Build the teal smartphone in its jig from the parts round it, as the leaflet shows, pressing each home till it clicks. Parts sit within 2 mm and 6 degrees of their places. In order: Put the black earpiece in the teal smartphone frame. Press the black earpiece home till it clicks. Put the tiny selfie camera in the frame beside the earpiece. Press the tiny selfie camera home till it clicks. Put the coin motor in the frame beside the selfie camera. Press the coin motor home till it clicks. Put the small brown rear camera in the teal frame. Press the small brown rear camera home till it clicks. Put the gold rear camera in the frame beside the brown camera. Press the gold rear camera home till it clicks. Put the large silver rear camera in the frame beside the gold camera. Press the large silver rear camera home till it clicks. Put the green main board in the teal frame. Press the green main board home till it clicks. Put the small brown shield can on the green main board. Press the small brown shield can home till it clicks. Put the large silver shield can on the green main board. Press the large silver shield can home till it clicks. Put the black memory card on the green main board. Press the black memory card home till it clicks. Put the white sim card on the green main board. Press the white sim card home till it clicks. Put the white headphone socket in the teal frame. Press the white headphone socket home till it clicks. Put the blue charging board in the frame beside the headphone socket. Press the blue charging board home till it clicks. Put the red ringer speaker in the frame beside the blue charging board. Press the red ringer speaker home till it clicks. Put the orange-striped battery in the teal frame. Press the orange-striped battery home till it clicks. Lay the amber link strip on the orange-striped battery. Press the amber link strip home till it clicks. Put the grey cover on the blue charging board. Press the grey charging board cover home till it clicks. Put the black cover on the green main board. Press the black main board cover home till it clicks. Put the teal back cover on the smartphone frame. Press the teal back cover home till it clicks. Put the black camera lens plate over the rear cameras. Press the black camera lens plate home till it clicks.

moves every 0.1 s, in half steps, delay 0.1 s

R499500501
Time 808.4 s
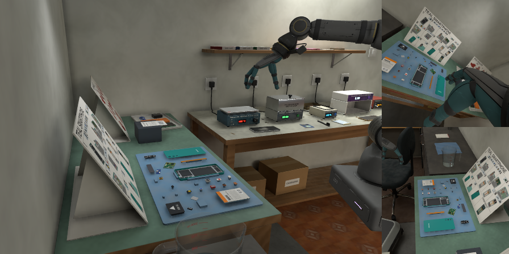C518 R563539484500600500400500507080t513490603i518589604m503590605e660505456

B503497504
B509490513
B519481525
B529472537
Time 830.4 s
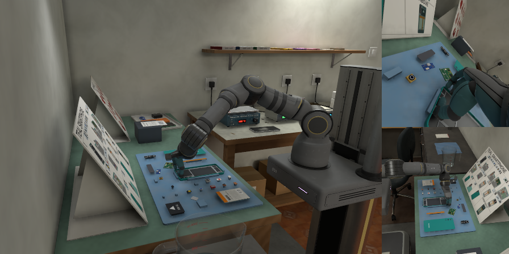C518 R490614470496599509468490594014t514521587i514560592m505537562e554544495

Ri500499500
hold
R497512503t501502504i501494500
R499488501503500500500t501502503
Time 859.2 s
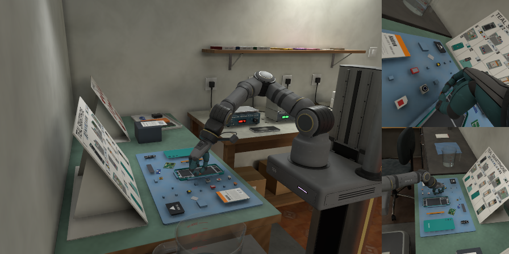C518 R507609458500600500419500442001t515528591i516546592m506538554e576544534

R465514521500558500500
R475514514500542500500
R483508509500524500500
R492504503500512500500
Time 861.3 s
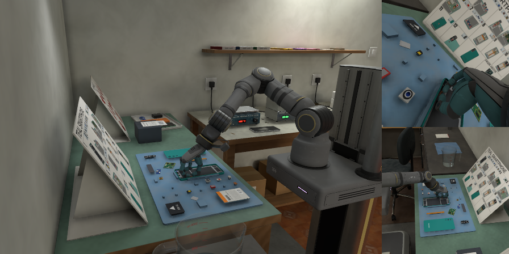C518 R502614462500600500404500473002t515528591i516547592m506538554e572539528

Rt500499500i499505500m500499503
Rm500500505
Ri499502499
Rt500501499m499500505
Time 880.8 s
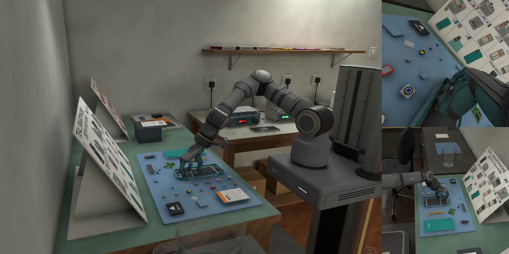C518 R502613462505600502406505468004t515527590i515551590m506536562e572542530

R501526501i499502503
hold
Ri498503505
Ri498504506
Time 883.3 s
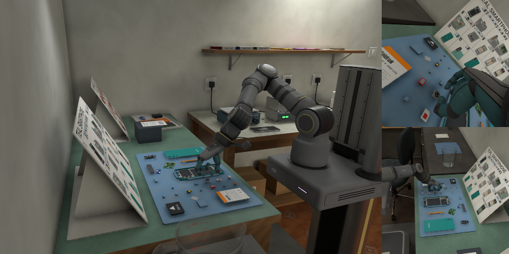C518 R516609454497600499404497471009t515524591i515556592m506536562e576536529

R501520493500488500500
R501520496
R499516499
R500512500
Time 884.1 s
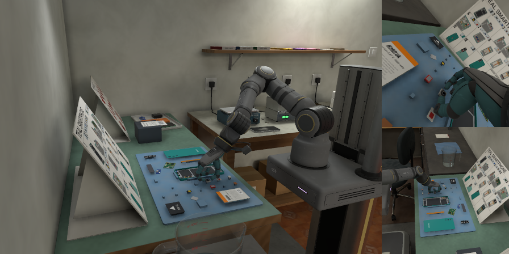C518 R516613453497600499406497465009t515524591i515556592m506536562e575538530

Rt500503500i500495500
hold
Ri500495500
Rt500502499i501495500
Rt500502499i501495500
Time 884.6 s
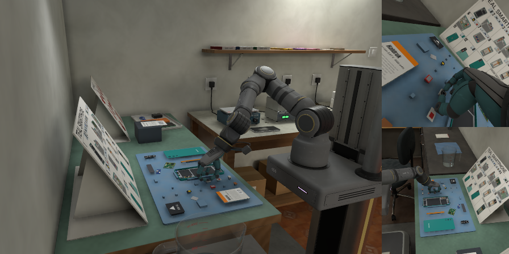C518 R516613453497600499406497465004t515526591i515551592m506536562e575538530

Rt500498499i500499499
Rt500501498i500498498
Rt500503498i500497498m500500497
hold
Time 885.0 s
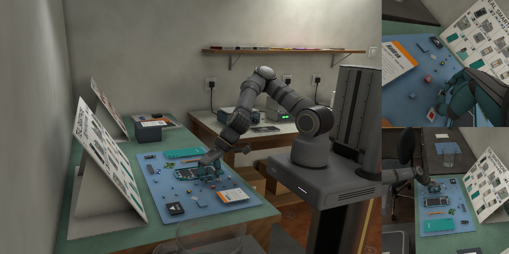C518 R516613453497600499406497465004t514525590i515549591m506536562e575538530

R500496500t501504499
R499490501i501496499m500500497
R499484501i501496498
R484482504i501495498m500500497
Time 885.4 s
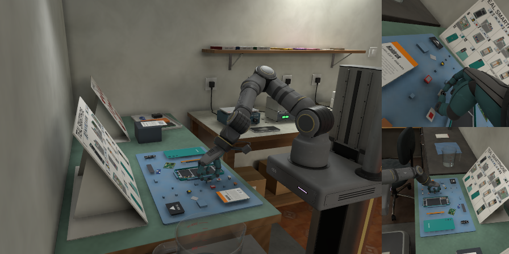C518 R516612453497600499406497465004t515526590i515549592m506536558e575538530

R462480510500504500500
R429488520500508497500
R395498531501510496500t500505498m500501498e466524486
R390510534501510496500e459534485
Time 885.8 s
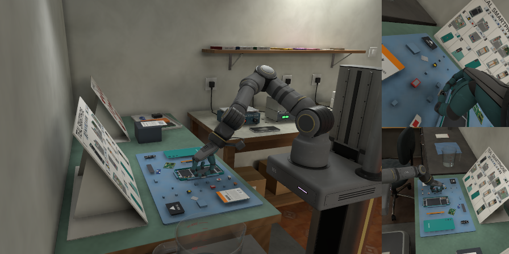C518 R509609455498600499405498467004t515525591i515549592m506536556e575537529

R407516528500508497500
R439516518501506499500
R469510511
hold
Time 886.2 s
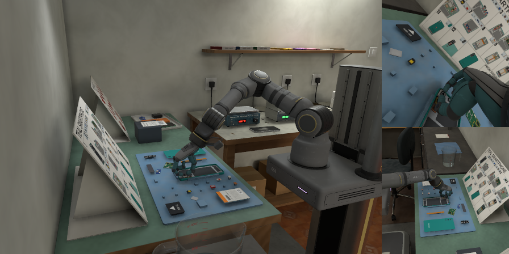C518 R495611459500600500404500472005t515526591i515549592m506537554e569542527

hold
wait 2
R499502499499500501500
R499504499
R499508499
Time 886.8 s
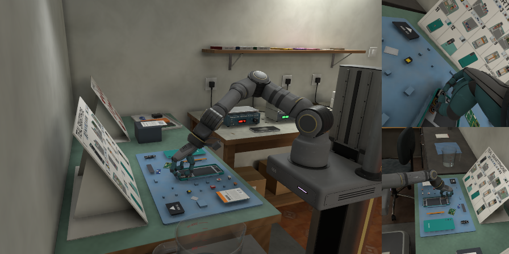C518 R495612459500600500404500472005t515526591i515549592m506537554e568543526

hold
R500506500
R500502500
hold
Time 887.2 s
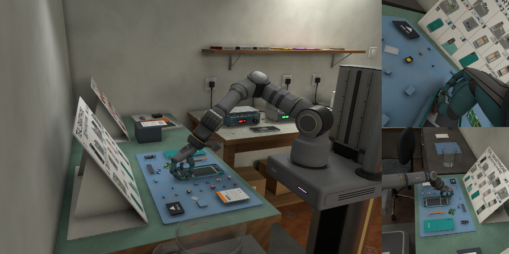C518 R494613459500600500404499472005t515526591i515549592m506537554e568543526

hold
Rt500502499i500498499
Rt500499500i500499500
Ri500501500
Rt500498500i500502500
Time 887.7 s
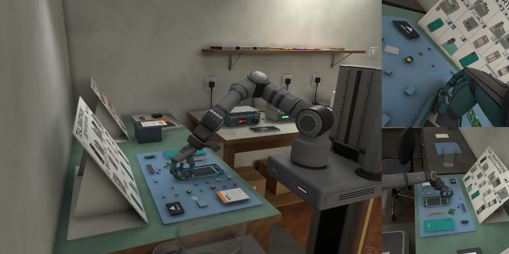C518 R494613459500600500404499472005t515525591i515549592m506537554e568543526

Rt500497500i500503500
Rt500498500i500503500
Rt500501500i500503500
Rt500501500i500503500
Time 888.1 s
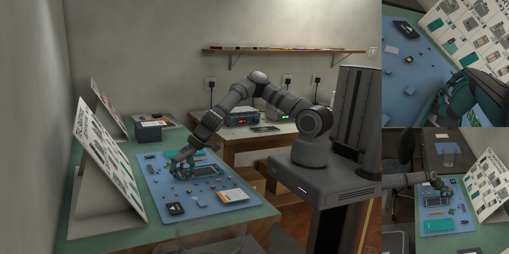C518 R494613459500600500404499472009t515522591i515551592m506537554e568543526

R500494500i500501500
R500484500
R494478500497498506500i499501500m500499504
R484480501496496513500t500501500m500499506
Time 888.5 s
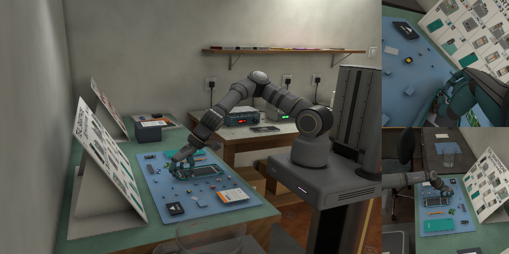C518 R494612459499600500404499472009t515524591i515553592m506537554e568543526

R477488500494494517500m500499506
R477492500494492517500m500500504
R483496500496494513500m500500503
hold
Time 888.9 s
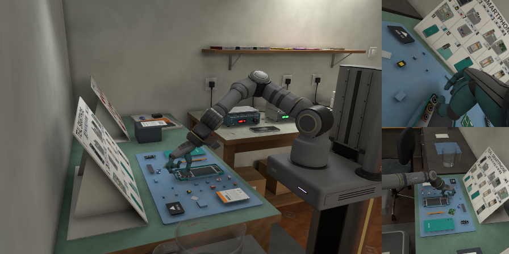C518 R491610459491600497405491469008t515524591i515554592m506536561e569543527

hold
hold
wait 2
R501500499501502499500t500502500i500497500
R503502500501506499500t500505500i501495500
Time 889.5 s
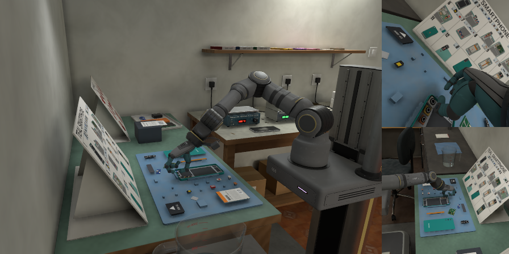C518 R490610459489599496406488468008t515525591i515554592m506536562e569543528

R508504500501510496500i501495500
R511506500503512494500i501495500
R511506500501512493500i500495500
R513506499503512492500t500502500i500495500
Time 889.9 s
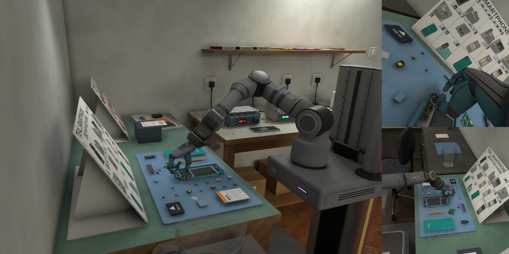C518 R492610459491600497404491473001t515529591i516548592m506536562e569543527

R513506499501514493500t500502500i501495500e494500494
R511506500501514493500t500504500i501496499
R508506500503512494500t500504499
R506506500t500504500
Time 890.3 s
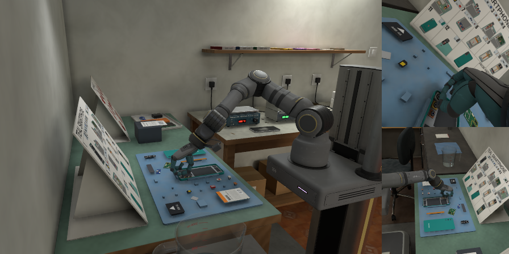C518 R494611459495600499402495480000t515532591i516543592m506536562e568542526

R503510500t500504500
R503512500t500501499i500498499
R500512500t500502498i500497498m500500498
R500508500500498500500m500500497
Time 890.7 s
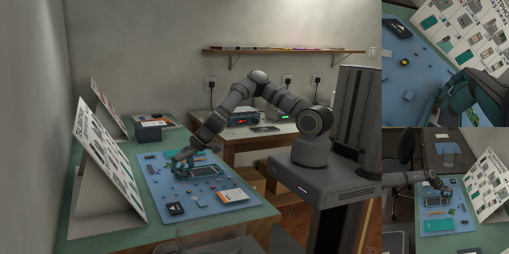C518 R494613459496600500402496482000t514534591i516543592m506536562e568542525

R500504500500484500500
R500502500500470500500m500500498
R500502500499470499500m500500498
hold
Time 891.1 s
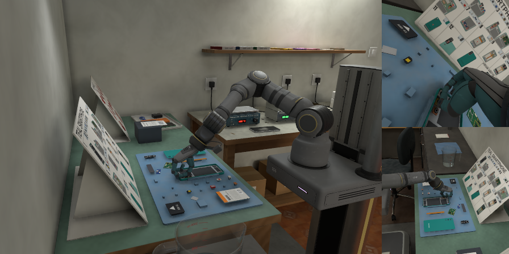C518 R494613459496600500404496473000t514534590i516542591m506536559e568543526

R499498501
R499492501500496500500
R496484510
R494476514
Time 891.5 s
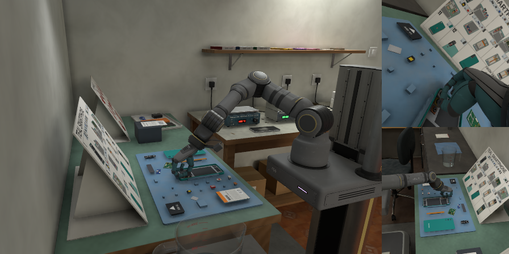C518 R494613459497600499406496467000t514534590i516542591m506536558e569543527

R494480514
R496486510
hold
R499498501
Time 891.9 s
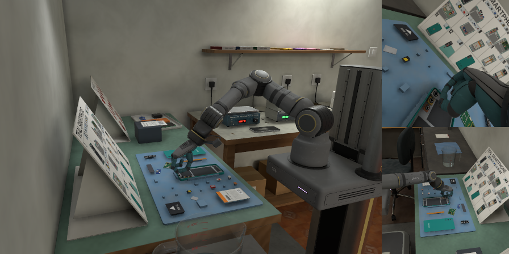C518 R494610461496600499406496467000t514534590i516542591m506536558e570542528

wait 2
R501502499499504501500t500501499i500499499e499504501
R501504496499510504500t500498500i499503500m499500502e499502499
R504508493497516506500t500494501i499508501m500499503
R506510489499520507500t501493501i499509501m500499503
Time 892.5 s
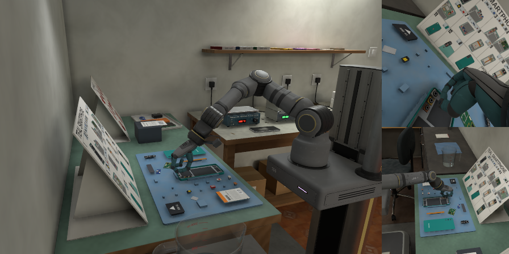C518 R494610461496600498405495469000t514533590i516543591m506536558e570542528

R507508490500518506500t500495500m500500502
R504506493500514506500
R501508496t500499500m500501501
R501510499m500501501
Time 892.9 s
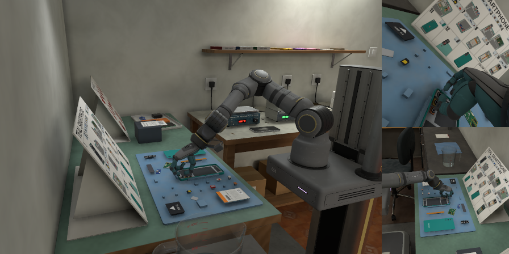C518 R495611459492600499403492478004t515527590i515552592m505536561e570542527

R500510500
R500508500
hold
hold
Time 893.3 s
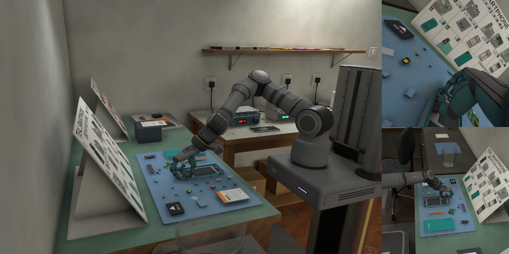C518 R495613459491600498402491480005t515526591i515552592m505537562e569542526

hold
Rt500503500i500497500
Rt500505500i500495500
Ri501495500
Ri501495500
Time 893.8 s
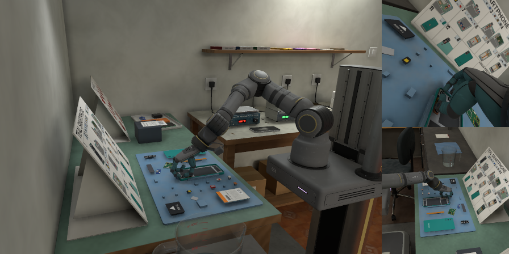C518 R495613459491600498402491480001t515529591i515549592m505537562e569542526

Rt500500499i500498499
Rt500501498i500497498m500500498
Rm500500497
Rt501503499i501497499
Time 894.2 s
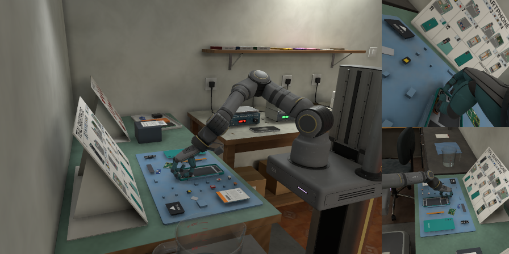C518 R495613459491600498402491480001t514528590i515548592m505537561e569542526

R500500500500498500500m500500497
R500500500500490500500
R500500500499482499500
R500500500499476499500
R500500500500474500500
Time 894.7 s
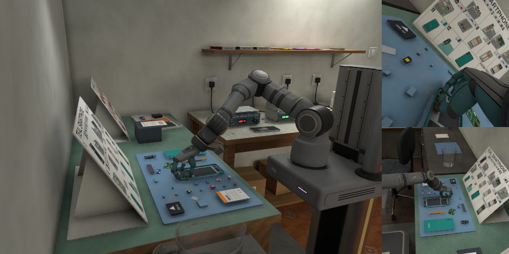C518 R495613459491600498403491476001t515529591i516548592m506537558e569542527

hold
hold
R499500499500496500500
hold
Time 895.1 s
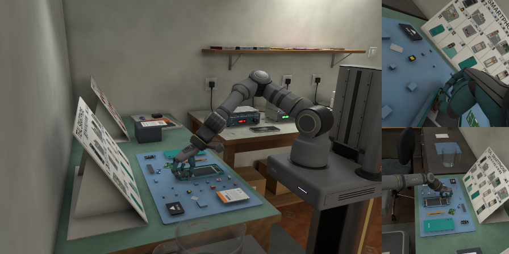C518 R495613459492600497407491465001t515529591i516548593m506537558e570543528

hold
R500500500
Rt500501499i500498499
Rt500501500i500500501
Rt500499500i500501500
